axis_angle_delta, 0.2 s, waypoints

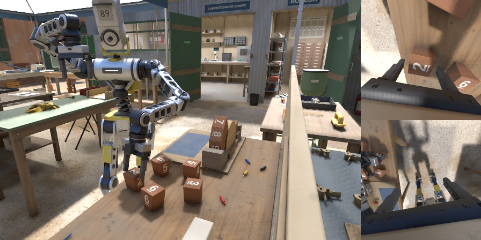R 427 8 409, 0 0 -100, 0 -100 0, 110. L 564 292 61, 22 -10 -97, 44 90 0, 82. Base. Camera 1284 630 507, -93 -20 -30, -20 98 -1

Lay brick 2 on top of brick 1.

left position: 0.0 0.0 -2.7; rotation: 0.15 -0.53 0.84 0.2
base: 0.0 0.0 0.0
